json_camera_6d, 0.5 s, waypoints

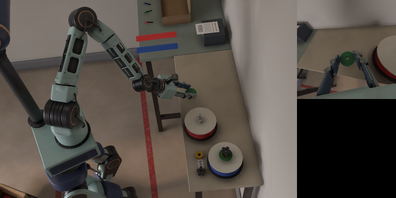R 187 -37 1801, 75 10 65, 39 73 -57, 49. Camera 2346, -12 -57 -81
{"arm": {"position": [0.187, -0.037, 1.801], "rotation": [0.529, -0.681, -0.507, 0.392, 0.725, -0.566], "gripper": 0.049}}

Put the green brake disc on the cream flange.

{"arm": {"position": [0.204, 0.030, 1.646], "rotation": [0.572, -0.573, -0.586, 0.200, 0.791, -0.578], "gripper": 0.039}}
